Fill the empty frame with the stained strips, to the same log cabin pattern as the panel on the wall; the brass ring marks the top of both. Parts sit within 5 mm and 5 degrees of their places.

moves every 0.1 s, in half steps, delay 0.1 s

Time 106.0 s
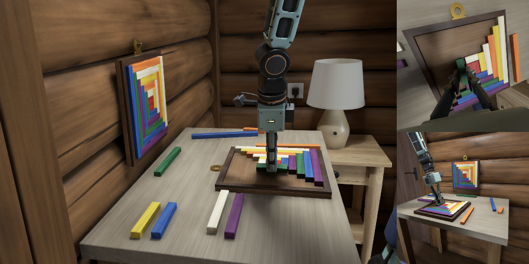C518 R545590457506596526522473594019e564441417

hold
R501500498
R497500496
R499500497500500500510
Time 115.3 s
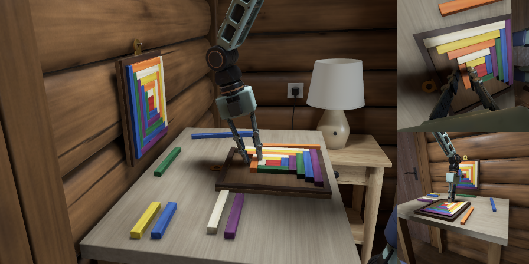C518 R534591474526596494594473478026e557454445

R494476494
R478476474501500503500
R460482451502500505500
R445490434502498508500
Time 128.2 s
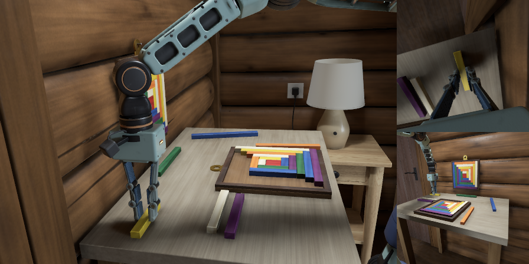C518 R469594409500600500403500523019e545483431

hold
R500498500500500500494
R500486500
R503472504
R514456517499500497500
R530452532498500495500
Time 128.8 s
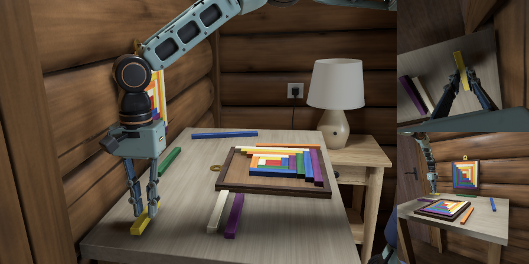C518 R470590410499600500403500523019e546478433

R549464552498500492500
R566482568499500490500
R573494576499500490500
R573498579497500489500
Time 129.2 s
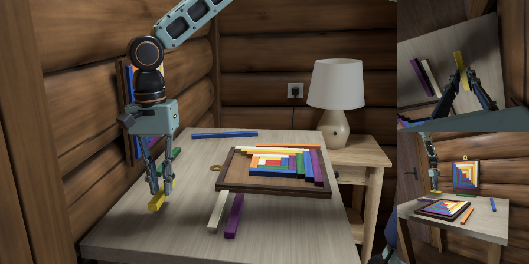C518 R479583420504600499403504523019e550469441

R573500576498500487500e530474562
R571500575498500487500
R571498575499500490500
R573500576499500490500
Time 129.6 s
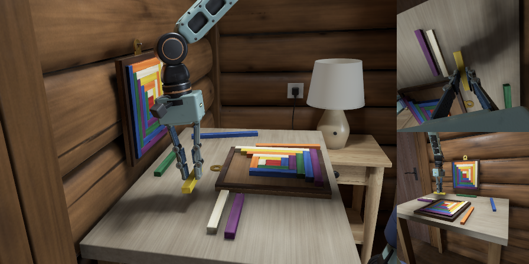C518 R495583436511599497403512522019e556462454

R573500576497500489500
R573500576498500487500
R571500575499500488500
R570502572499500490500
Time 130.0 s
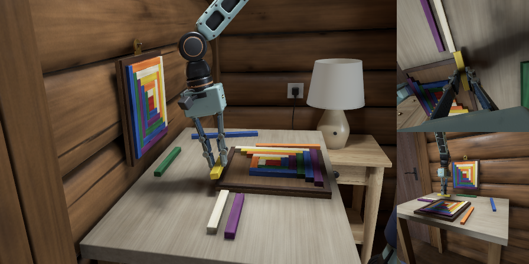C518 R511583453518598495404519522019e564457465

R563504568499500490500
R553504558498500492500
R538506539499500493500
R525508525
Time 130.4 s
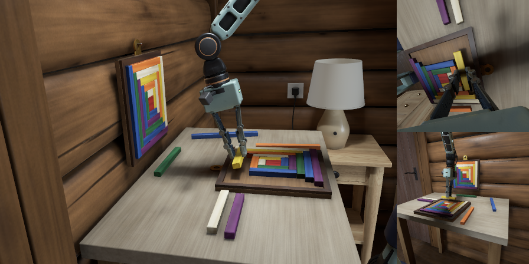C518 R525584469525597493406526522019e571455474

hold
R503502504
hold
hold
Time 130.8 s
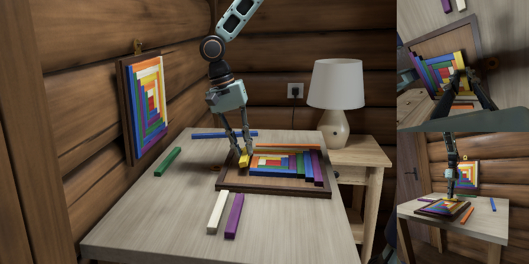C518 R528585471526596494406527522019e571456474

R498510499
R498522499
R500524500
R504520502
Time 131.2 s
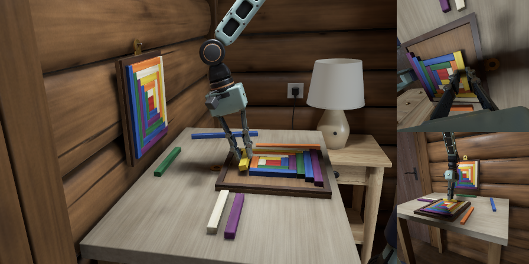C518 R527588471526596494406527522019e570457474

R505512503500500500500
R507508504
hold
R499500502
